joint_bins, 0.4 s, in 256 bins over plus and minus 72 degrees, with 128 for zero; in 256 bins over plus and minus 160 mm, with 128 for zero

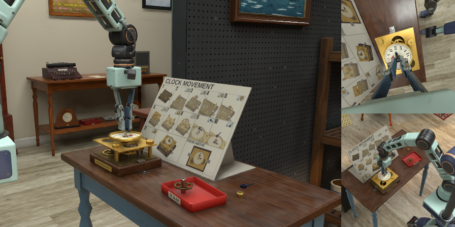R joints -26 31 -5 103 4 46 105, 485 187 138, 1 0 -100, -100 -8 -1, 13. Torso joints 330. Base. Camera -32 -847 395, 55 81 -19, 83 -56 1

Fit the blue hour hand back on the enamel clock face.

128 130 128 129 128 126 128 16 128 128 128 128
